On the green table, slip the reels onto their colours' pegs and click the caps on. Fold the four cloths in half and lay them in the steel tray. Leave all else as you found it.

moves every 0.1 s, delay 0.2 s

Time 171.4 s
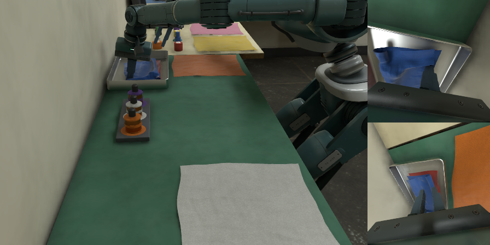C526 R478593598460590480591542505019e550550665 L456606549479596517402480495000e523542490

L500500491
L500500491
L500499491
L500500494
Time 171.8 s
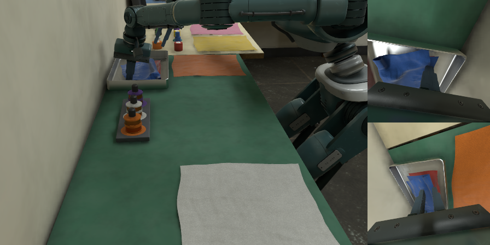C526 R478593598460590480591542505019e550550665 L456606545479596516402479495000e522541486

L500500498
hold
hold
L500498500
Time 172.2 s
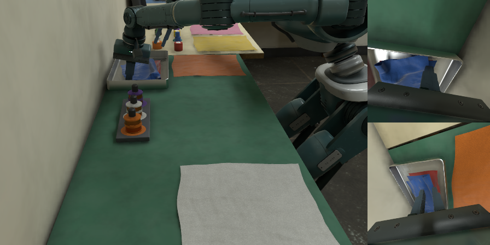C526 R478593598460590480591542505019e550550665 L456606544479596517402480495000e523541485

L500496500
L500491501
L500488501
L501483502
L502480503
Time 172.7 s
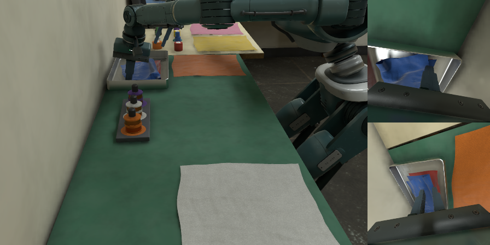C526 R478593598460590480591542505019e550550665 L456604544479596516402480495000e523540485

L505478504
L510480504500500500510
L520484505500500499507e501483491
L529489507500500499508
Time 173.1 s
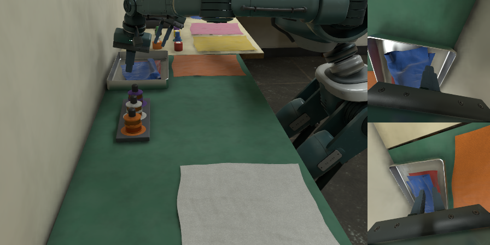C526 R478593598460590480591542505019e550550665 L457596545479596516402479495000e523535483

L534492508500500498500
L537494508500500498506
L536495508500500498500
L535496507500500498500
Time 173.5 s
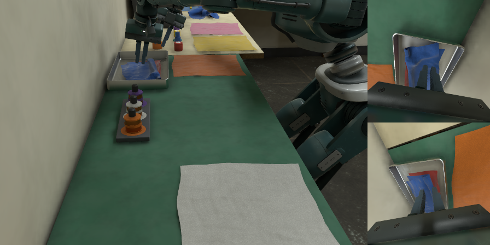C526 R478593598460590480591541505019e550550665 L469591548481597516402481495011e524528478

L531497507
L529497506500500498505
L527497506
L524497505
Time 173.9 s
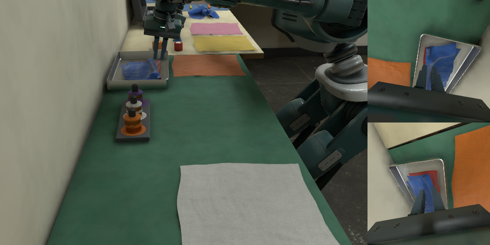C526 R478593598460590480591542505019e550550665 L483589551482597517402483495015e525525475

L521497505500500499500
L519498504500500498503
L516498503
L514499503
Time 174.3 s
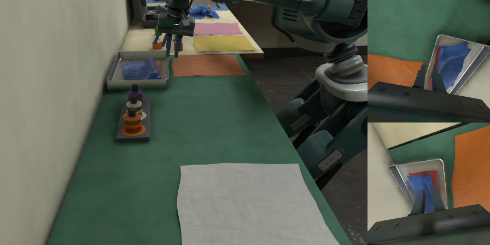C526 R478593598460590480591542505019e550550665 L493588553484597517401485495019e526523474

L511499503
L509499502
L506499501
L503499501500500499500
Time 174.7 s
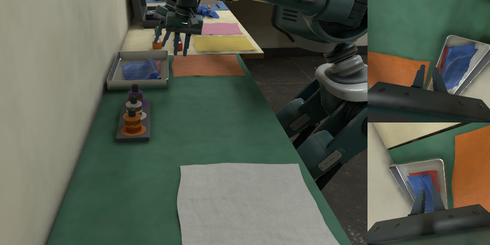C526 R478593598460590480591541505019e550550665 L499588555485597517401485495019e526522474

hold
hold
hold
R499500499 L501500500
